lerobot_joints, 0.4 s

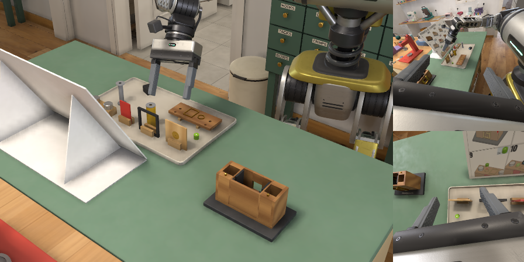R joints -2 74 8 127 -119 71 44, 439 -359 147, 62 4 -78, -11 -98 -14, 82. L joints 39 32 12 141 -66 87 -23, 268 106 363, 9 -96 -26, -92 1 -38, 110. Torso joints 428. Base. Camera 1365 30 734, -78 -27 -57, -33 94 0
{"right_j1.pos": -1.8, "right_j2.pos": 73.5, "right_j3.pos": 8.5, "right_j4.pos": 126.9, "right_j5.pos": -118.8, "right_j6.pos": 71.3, "right_j7.pos": 43.9, "right_grip.pos": 75, "left_j1.pos": 39.3, "left_j2.pos": 32.1, "left_j3.pos": 11.5, "left_j4.pos": 140.5, "left_j5.pos": -66.4, "left_j6.pos": 87.1, "left_j7.pos": -23.1, "left_grip.pos": 100, "t1.pos": 427.9, "forward.pos": 0.0, "left.pos": 0.0, "turn_left.pos": 0.0}

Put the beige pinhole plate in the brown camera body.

{"right_j1.pos": 28.0, "right_j2.pos": 64.4, "right_j3.pos": -20.3, "right_j4.pos": 123.9, "right_j5.pos": -128.8, "right_j6.pos": 91.3, "right_j7.pos": 53.7, "right_grip.pos": 75, "left_j1.pos": 39.2, "left_j2.pos": 32.1, "left_j3.pos": 11.6, "left_j4.pos": 140.6, "left_j5.pos": -66.4, "left_j6.pos": 87.2, "left_j7.pos": -23.2, "left_grip.pos": 100, "t1.pos": 427.9, "forward.pos": -0.2, "left.pos": 0.0, "turn_left.pos": 0.0}
